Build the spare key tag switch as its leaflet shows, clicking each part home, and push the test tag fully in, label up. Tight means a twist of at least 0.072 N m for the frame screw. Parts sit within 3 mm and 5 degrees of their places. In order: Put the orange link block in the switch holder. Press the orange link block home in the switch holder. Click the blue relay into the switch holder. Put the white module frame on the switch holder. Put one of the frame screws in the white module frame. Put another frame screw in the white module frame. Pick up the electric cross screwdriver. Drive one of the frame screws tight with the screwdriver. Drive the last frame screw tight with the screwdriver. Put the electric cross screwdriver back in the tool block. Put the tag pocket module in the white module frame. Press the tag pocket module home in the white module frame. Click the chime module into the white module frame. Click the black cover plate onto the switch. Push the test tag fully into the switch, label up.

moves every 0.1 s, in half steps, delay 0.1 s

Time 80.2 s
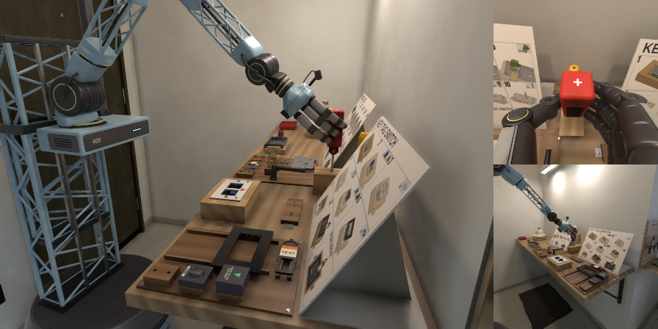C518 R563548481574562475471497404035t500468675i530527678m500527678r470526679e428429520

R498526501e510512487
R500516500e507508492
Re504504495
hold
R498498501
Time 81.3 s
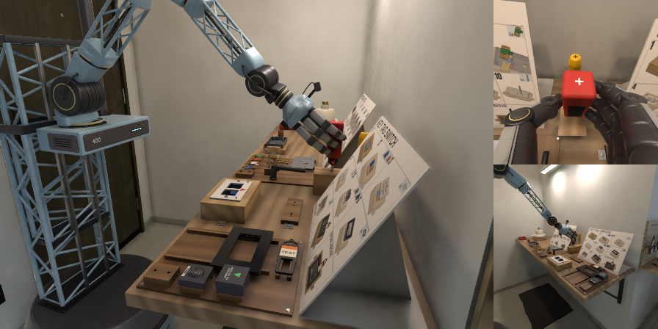C518 R563553481575562475471497404046t500465679i530546683m500535682r470542683e430431518

Rt500449495i500561475m500545495r500558481
Rm500527494
Ri500513490r500514489
hold
R498498501t500499499m500500499
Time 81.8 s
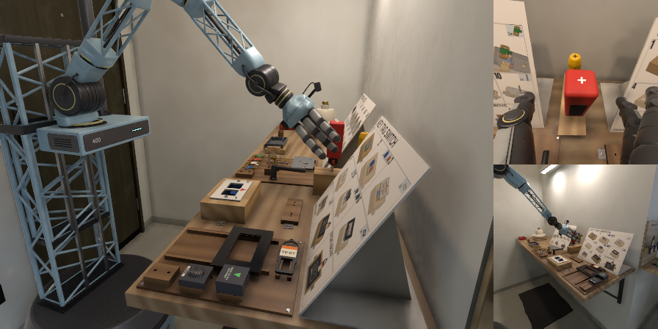C518 R563554481574562475471497404152t500409677i530623658m500590679r470619662e430431518

R486488505t500504499m500495499
R473476511t500507499m500492499
R458462514t500509499m500491499
R453458514t500510499m500490500
R463466508t500509499m500490500
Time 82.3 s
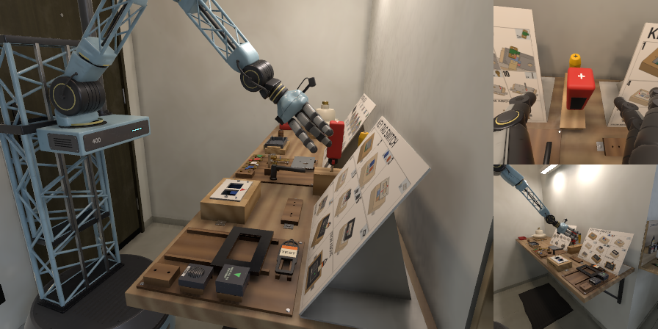C518 R556548483574562475471497404139t500417676i530625657m500580678r470624657e422424521

R476480495t500508500m500489500
R478498471t500507500m500489500
R471508449t500506500m500489500
R461516426t500507500m500489500e479502436
R454522414t500507500m500489500e478504431
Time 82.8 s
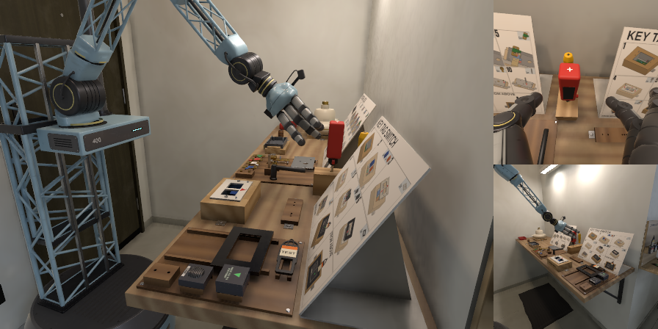C518 R548545476574562475471497404112t500428676i530625657m500564678r470624657e416421513

R454522414t500508500m500488500e477506430
R456520416502498499500t500509500m500488500e473508425
R456520420t500509500m500488500e469512423
R456522420t500509500m500488500e465514421
R456520420502500499500t500509500m500489500
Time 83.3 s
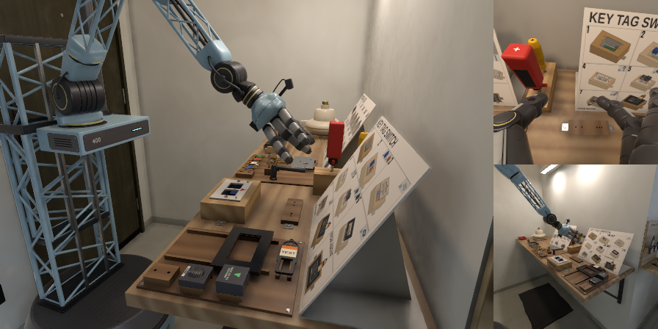C518 R536551454574562476471497404084t500439676i530625657m500546678r470624657e409424494

R457520417t500509500m500495500
R456522416t500509500m500496500
R456522416t500510500
R453520415502498499500t500511500
R450522412t500501500
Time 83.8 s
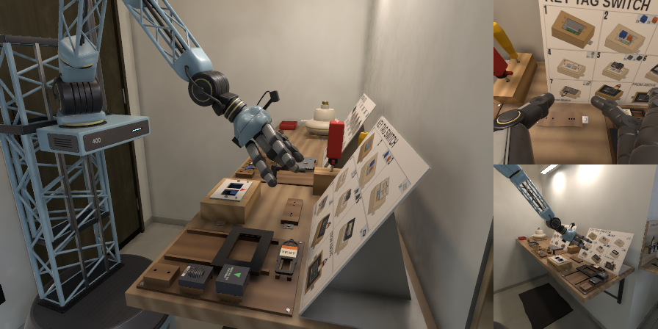C518 R525557432575562476471498404063t500452676i530625657m500538678r470624657e397430473

R450524408t500507499i500497503m500487498r500497503
R451524409t500502500i500501500m500500501r500501500
R450524408t500505500m500502501
R448524409t500504500i500501499m500506501
R450524408502498499500
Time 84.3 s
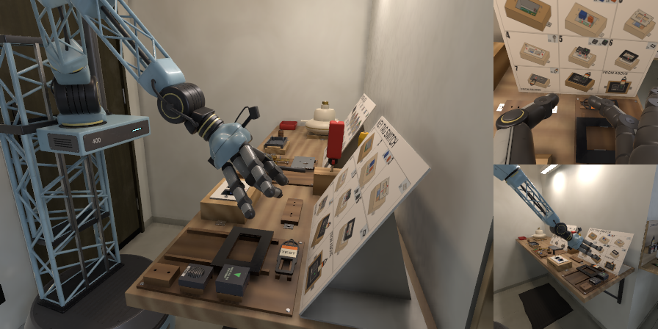C518 R512563408575562477472498404054t500458676i530625657m500536679r470624658e380441451

R451524409
R448524406
R451522409i500502498
R451524409500500497500
R450524412
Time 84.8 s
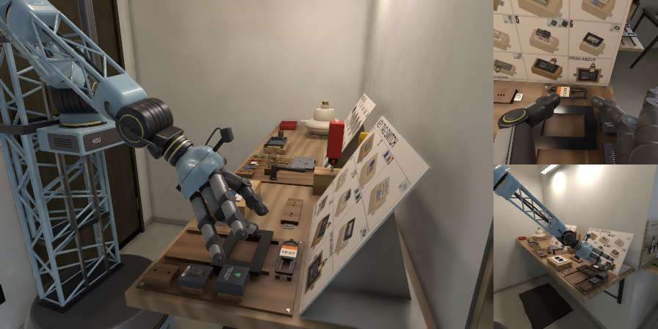C518 R499569383575562478473499404053t500460676i530623659m500537678r470624658e357462431

R456524420502500499500e416600449
R468522442e438586462
R478520461e463558478
R492510486e486524491
R498502497e499504498
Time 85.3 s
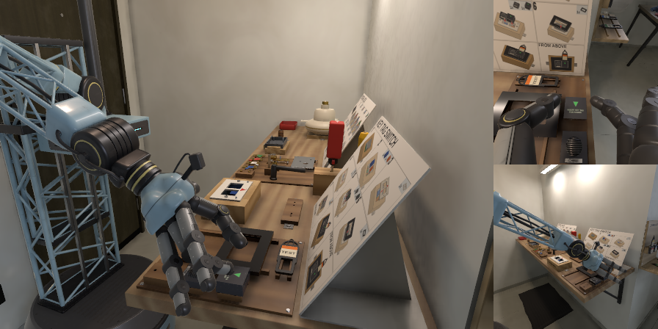C518 R490575367576562479473500404053t500460676i530623659m500537678r470624658e343480423

Re503496500
Re503498500
Re503498500
Re500500500
Re500500500
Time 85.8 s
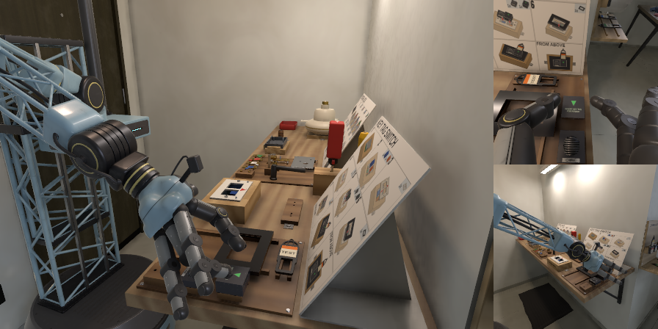C518 R490575367576562479473500404053t500460676i530623659m500537678r470624658e343479423

R500500500e500500500
Re500500500
Re500500500
Re500500500
Re500500500
R500502500
R500514500
R501526502502498499500
R501534502
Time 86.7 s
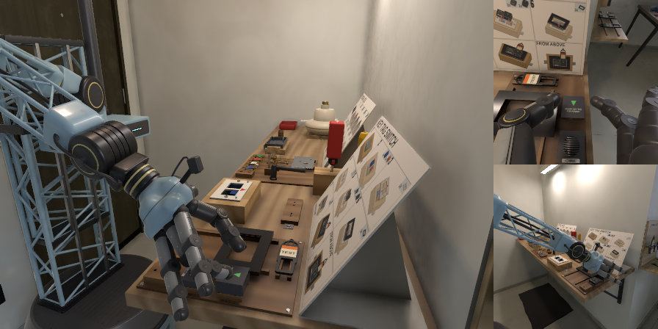C518 R490577367576562479473500404053t500460676i530623659m500537678r470624658e343482422

R498534501
R500526503
R500518500
R500508500
hold
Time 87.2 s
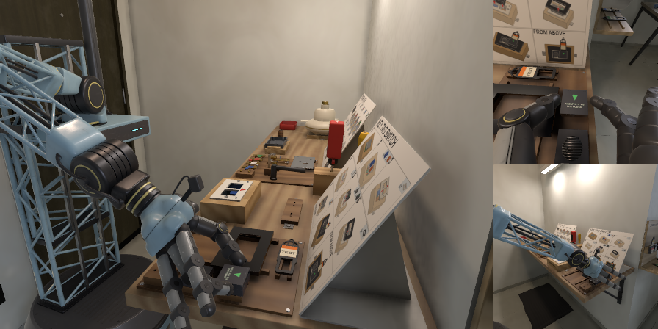C518 R490584367576562480474501403053t500460676i530623659m500537678r470624658e344486420

hold
Rt500502500i500502498m500497500
Rt500505500m500494500
Rt500505500
Rt500505500m500494500
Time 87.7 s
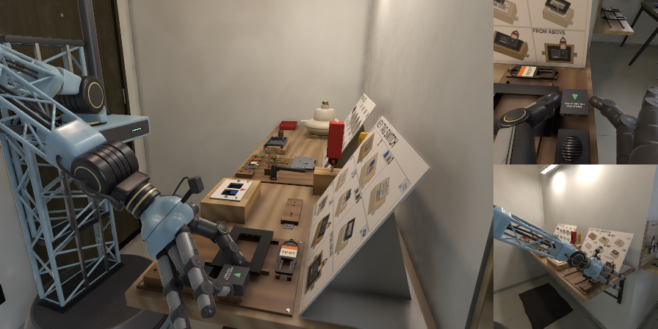C518 R490584367576562480474501404048t500462676i530622659m500534678r470624658e344486421

Rt500501499m500497499
Rt500506498i500501499m500489497r500499501
Rt500512497i500497503m500481494r500495504
Rt500515496i500493506m500477493r500491507
Ri500491507r500491507
Rt500515496i500492506r500492506
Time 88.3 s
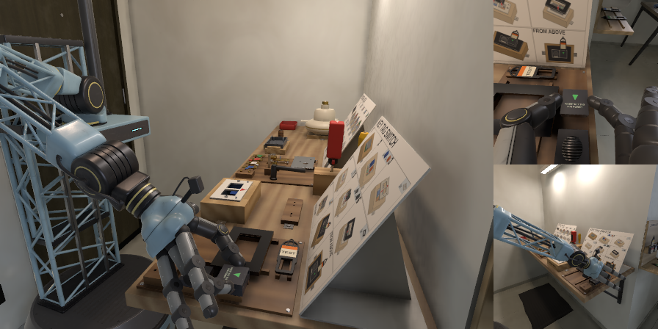C518 R490584367576562480474501404043t500464675i530617663m500531678r470617663e344486421

Ri500493505r500492505
Ri500495503r500492505
Ri500495503r500492505
R500496500i500496503r500492505
R500478503i500494503r500492504
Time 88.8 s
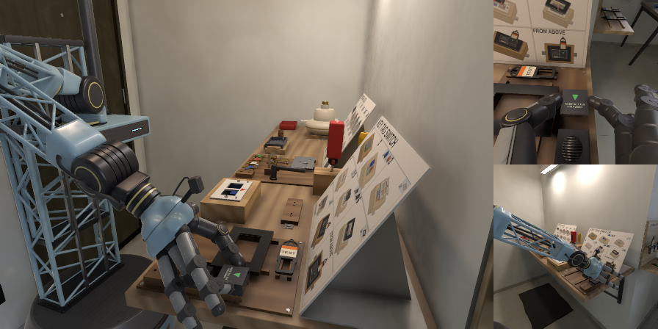C518 R490584367576562480474501404043t500464675i530607670m500531678r470605671e344486421

R500462513i500496502
R497456542i500499500r500496502
R498462570i500497501r500496502
R498474590
R499484597i500495503r500497501
